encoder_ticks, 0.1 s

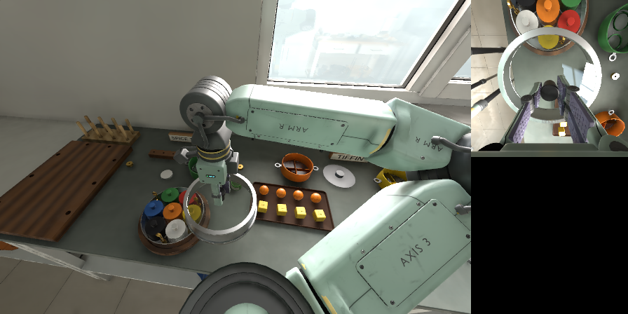R joints 59 111 -61 138 -55 93 -5, 481 88 172, 0 -1 -100, 100 1 0, 28. Torso joints 619. Base. Camera 237 12 552, 70 10 -70, 14 -99 0
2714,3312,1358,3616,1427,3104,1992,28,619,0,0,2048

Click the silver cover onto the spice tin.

2573,3309,1327,3583,1400,3102,2093,0,620,0,0,2048
